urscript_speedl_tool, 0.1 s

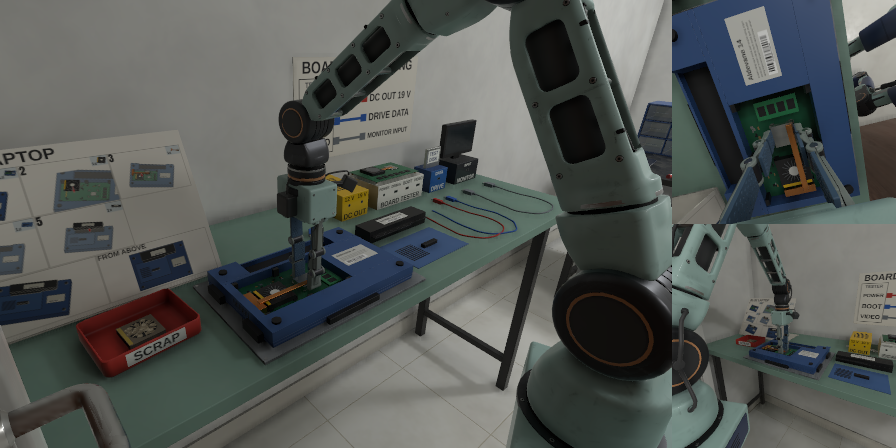R -45 401 658, -1 100 1, 65 1 -76, 35. Base. Camera 440, 1 42 91, 100 -3 0

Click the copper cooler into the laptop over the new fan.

speedl(in_tool([0.000, 0.000, -0.035, 0.00, 0.00, 0.00]), a=5)
rq_move(255)
set_base([0.000, 0.000, 0.00])
